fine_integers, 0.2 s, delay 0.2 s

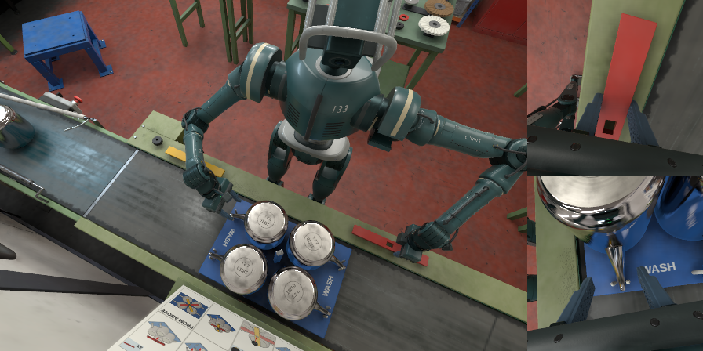R 417 -146 89, -3 50 -87, 100 6 0, 62. L 280 442 24, 0 0 -100, 100 0 0, 35. Base. Camera 644 71 965, -40 -18 -90, -43 90 1
41711,-14626,8873,-18597,-19861,-4992,6161,27991,44216,2432,-22190,-22204,-63,3528,0,0,0

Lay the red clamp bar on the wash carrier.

39107,-19912,8989,-12651,-24507,-2769,6161,30695,41884,8531,-23734,-20564,-30,2539,0,-26,1
